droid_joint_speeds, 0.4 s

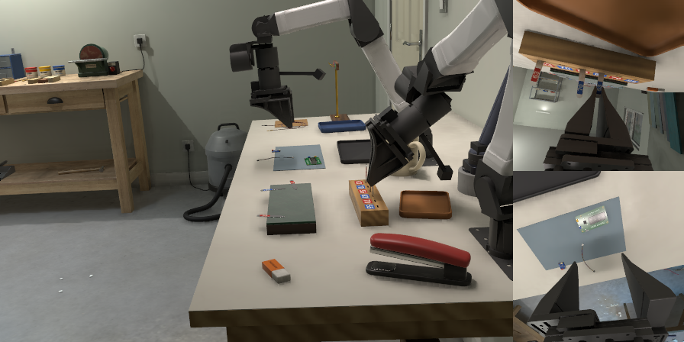R joints 0 28 72 83 89 3, 398 -296 916, -5 3 -100, 6 100 2, 75. L joints 71 -14 139 32 139 61, 242 93 864, 79 1 -61, -2 100 -1, 8. Camera 392 1105 1184, 7 -96 -27, -100 -6 -7

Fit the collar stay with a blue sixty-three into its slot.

[0.00, 0.00, 0.00, 0.00, 0.00, 0.00, 0.00, 0.00, 0.01, 0.02, -0.03, 0.00, 0.00, 0.71]
